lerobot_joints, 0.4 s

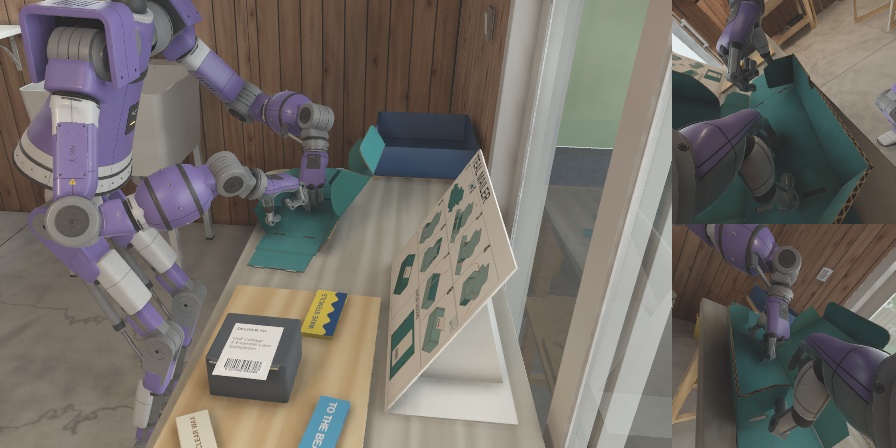R joints 22 32 -18 122 50 -52 -22, 420 -82 49, 22 26 -94, 62 71 34, 30, tips 16 16 107, 16 78 108, 6 43 74, -10 40 66. L joints 56 28 -46 95 63 -75 -44, 445 55 0, 0 10 -99, -8 99 10, 28, tips 16 -17 107, 16 -76 106, 6 -44 74, -10 -40 66. Torso joints 448. Base. Camera 650 -1244 646, -9 88 -47, 99 11 1
{"right_j1.pos": 21.5, "right_j2.pos": 32.3, "right_j3.pos": -18.0, "right_j4.pos": 121.7, "right_j5.pos": 49.7, "right_j6.pos": -51.7, "right_j7.pos": -21.7, "right_grip.pos": 31, "right_thumb_x.pos": 15.6, "right_thumb_y.pos": 15.6, "right_thumb_z.pos": 107.2, "right_index_x.pos": 15.9, "right_index_y.pos": 77.7, "right_index_z.pos": 107.9, "right_middle_x.pos": 6.2, "right_middle_y.pos": 43.5, "right_middle_z.pos": 74.1, "right_ring_x.pos": -9.7, "right_ring_y.pos": 40.3, "right_ring_z.pos": 66.2, "left_j1.pos": 56.2, "left_j2.pos": 28.3, "left_j3.pos": -45.9, "left_j4.pos": 95.1, "left_j5.pos": 63.0, "left_j6.pos": -75.3, "left_j7.pos": -44.1, "left_grip.pos": 29, "left_thumb_x.pos": 15.7, "left_thumb_y.pos": -16.6, "left_thumb_z.pos": 106.6, "left_index_x.pos": 16.3, "left_index_y.pos": -75.6, "left_index_z.pos": 106.5, "left_middle_x.pos": 6.5, "left_middle_y.pos": -43.7, "left_middle_z.pos": 74.1, "left_ring_x.pos": -10.0, "left_ring_y.pos": -40.2, "left_ring_z.pos": 66.0, "t1.pos": 448.4, "forward.pos": 0.0, "left.pos": 0.0, "turn_left.pos": 0.0}

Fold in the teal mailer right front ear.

{"right_j1.pos": 27.7, "right_j2.pos": 30.4, "right_j3.pos": -18.9, "right_j4.pos": 122.3, "right_j5.pos": 48.0, "right_j6.pos": -61.9, "right_j7.pos": -14.2, "right_grip.pos": 30, "right_thumb_x.pos": 15.8, "right_thumb_y.pos": 16.3, "right_thumb_z.pos": 106.7, "right_index_x.pos": 15.7, "right_index_y.pos": 78.0, "right_index_z.pos": 107.8, "right_middle_x.pos": 6.2, "right_middle_y.pos": 43.5, "right_middle_z.pos": 74.2, "right_ring_x.pos": -9.7, "right_ring_y.pos": 40.2, "right_ring_z.pos": 66.3, "left_j1.pos": 56.1, "left_j2.pos": 27.8, "left_j3.pos": -47.2, "left_j4.pos": 93.3, "left_j5.pos": 61.4, "left_j6.pos": -75.4, "left_j7.pos": -44.3, "left_grip.pos": 36, "left_thumb_x.pos": 15.8, "left_thumb_y.pos": -16.9, "left_thumb_z.pos": 106.4, "left_index_x.pos": 14.3, "left_index_y.pos": -87.1, "left_index_z.pos": 112.6, "left_middle_x.pos": 6.5, "left_middle_y.pos": -43.6, "left_middle_z.pos": 73.5, "left_ring_x.pos": -10.0, "left_ring_y.pos": -40.2, "left_ring_z.pos": 66.1, "t1.pos": 447.7, "forward.pos": 0.0, "left.pos": 0.0, "turn_left.pos": 0.0}
